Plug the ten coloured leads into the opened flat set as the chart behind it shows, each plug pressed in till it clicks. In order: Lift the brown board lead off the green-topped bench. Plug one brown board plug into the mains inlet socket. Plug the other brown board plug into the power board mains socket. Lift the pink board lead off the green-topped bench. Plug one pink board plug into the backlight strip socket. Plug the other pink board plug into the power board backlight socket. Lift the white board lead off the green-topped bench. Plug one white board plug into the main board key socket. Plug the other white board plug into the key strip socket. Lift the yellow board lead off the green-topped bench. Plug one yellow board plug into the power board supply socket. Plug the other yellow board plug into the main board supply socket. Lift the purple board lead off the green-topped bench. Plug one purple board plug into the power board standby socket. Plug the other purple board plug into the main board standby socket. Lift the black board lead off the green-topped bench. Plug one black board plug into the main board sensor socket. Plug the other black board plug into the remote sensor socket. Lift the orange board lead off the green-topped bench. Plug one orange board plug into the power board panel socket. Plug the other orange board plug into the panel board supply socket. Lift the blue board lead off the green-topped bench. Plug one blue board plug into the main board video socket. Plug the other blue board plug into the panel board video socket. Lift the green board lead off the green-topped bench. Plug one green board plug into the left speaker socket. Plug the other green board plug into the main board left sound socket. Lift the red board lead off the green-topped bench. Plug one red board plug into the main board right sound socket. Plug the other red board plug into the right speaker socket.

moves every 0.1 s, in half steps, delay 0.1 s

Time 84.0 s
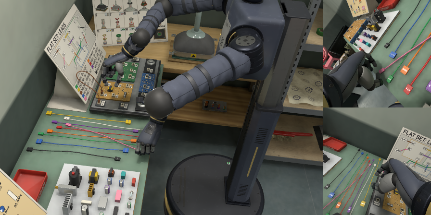C541 R463731555496594466401500510013t514527624i515566626m506544574r490541566l478539560e514690646 L500780508500600500549500587010t518471606i518435607m506457574r490460566l479461559e509682469

L500524500
L501514499
L500506500
hold
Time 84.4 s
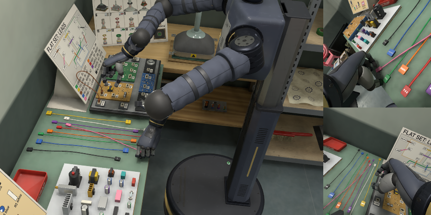C541 R463731554496594466401500510013t514527624i515566626m506544574r490541566l478539560e514690646 L500784508500600500548500588010t518471606i518435607m506457574r490460566l479461559e509685470

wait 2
Lt500495500i501505500
hold
Li500505500
Lt500498500i500505500
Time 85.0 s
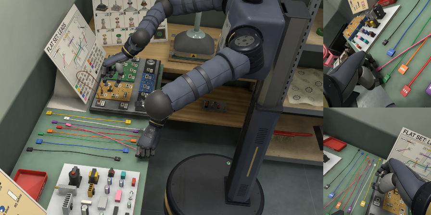C541 R463731555496594466401500510013t514527624i515566626m506544574r490541566l478539560e514690646 L500784508500600500548500588004t518467607i518439608m506457574r490460566l479461559e509685470

Li500505500
Li500499500
Lt500500499i500501499
Lt501497498i501504498m500500497r500500497l500499498
